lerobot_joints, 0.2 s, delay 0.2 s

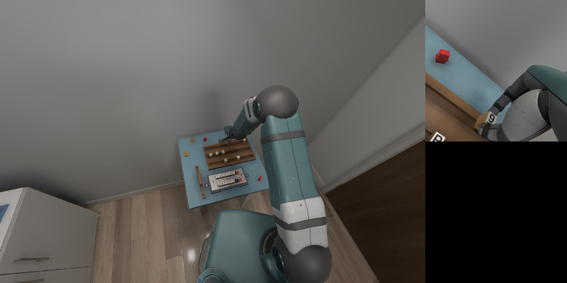R joints -24 54 104 -12 -1, 572 244 82, -4 -3 -100, 91 41 -5, 5, tips 15 31 124, 16 58 125, 6 44 70. Torso joints 760. Base. Head 14 56. Camera 9 191 899, 54 14 -83, 25 -97 0
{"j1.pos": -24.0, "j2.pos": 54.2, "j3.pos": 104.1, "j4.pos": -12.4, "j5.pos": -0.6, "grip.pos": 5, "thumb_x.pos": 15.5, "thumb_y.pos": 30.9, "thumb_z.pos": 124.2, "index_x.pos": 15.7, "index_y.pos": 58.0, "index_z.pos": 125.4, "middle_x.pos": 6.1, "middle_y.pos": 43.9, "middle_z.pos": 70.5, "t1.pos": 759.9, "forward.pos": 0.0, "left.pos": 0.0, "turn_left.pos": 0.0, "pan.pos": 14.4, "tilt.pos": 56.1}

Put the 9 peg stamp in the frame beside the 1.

{"j1.pos": -24.0, "j2.pos": 46.1, "j3.pos": 124.5, "j4.pos": -24.8, "j5.pos": -2.5, "grip.pos": 0, "thumb_x.pos": 17.0, "thumb_y.pos": 47.8, "thumb_z.pos": 118.7, "index_x.pos": 18.5, "index_y.pos": 40.2, "index_z.pos": 118.8, "middle_x.pos": 6.2, "middle_y.pos": 43.9, "middle_z.pos": 66.2, "t1.pos": 759.8, "forward.pos": 0.0, "left.pos": 0.0, "turn_left.pos": 0.0, "pan.pos": 14.4, "tilt.pos": 56.1}
